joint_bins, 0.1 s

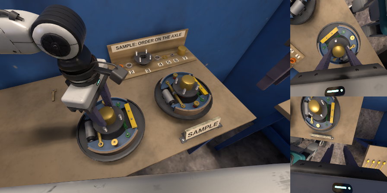R joints 122 79 -101 115 104 -106 21, 360 -380 238, 0 0 -100, 30 -96 0, 41. L joints 102 36 -96 123 99 -86 -16, 344 108 147, 0 0 -100, -98 22 0, 60. Torso joints 367. Base. Head -4 54. Camera 143 -5 506, 58 -4 -81, -7 -100 0

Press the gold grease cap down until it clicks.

128 128 128 128 128 128 128 82 131 128 131 127 133 125 127 132 128 128 128 128 128 128
